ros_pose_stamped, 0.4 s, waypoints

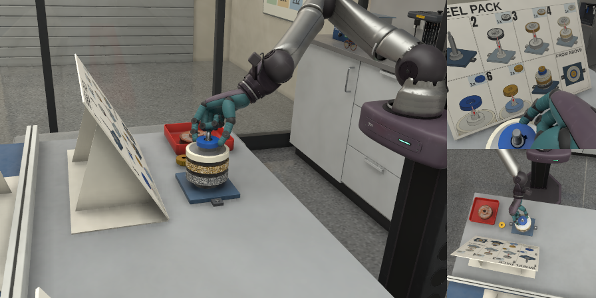R 570 -92 125, 44 45 -78, 72 -70 0, 32, tips 16 15 125, 15 78 125, 6 45 62, -10 43 56, -22 42 51. Base. Camera 935 792 504, -38 -84 -39, -92 40 5
pose: {position: {x: 0.5705, y: -0.0918, z: 0.1246}, orientation: {x: -0.869, y: -0.366, z: -0.306, w: 0.131}}
gripper: {position: 0.0316}
thumb: {thumb_x: 0.0164, thumb_y: 0.0145, thumb_z: 0.1245}
index: {index_x: 0.0148, index_y: 0.0775, index_z: 0.1253}
middle: {middle_x: 0.0064, middle_y: 0.0447, middle_z: 0.0625}
ring: {ring_x: -0.0102, ring_y: 0.0426, ring_z: 0.0555}
little: {little_x: -0.0221, little_y: 0.0420, little_z: 0.0506}
base: {forward: 0.0000, left: 0.0000, turn_left: 0.000}

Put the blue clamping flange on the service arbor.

pose: {position: {x: 0.5645, y: -0.0984, z: 0.1341}, orientation: {x: -0.869, y: -0.366, z: -0.306, w: 0.131}}
gripper: {position: 0.0407}
thumb: {thumb_x: 0.0162, thumb_y: 0.0064, thumb_z: 0.1245}
index: {index_x: 0.0149, index_y: 0.0863, index_z: 0.1253}
middle: {middle_x: 0.0064, middle_y: 0.0442, middle_z: 0.0649}
ring: {ring_x: -0.0103, ring_y: 0.0417, ring_z: 0.0569}
little: {little_x: -0.0217, little_y: 0.0419, little_z: 0.0505}
base: {forward: 0.0001, left: 0.0000, turn_left: 0.000}
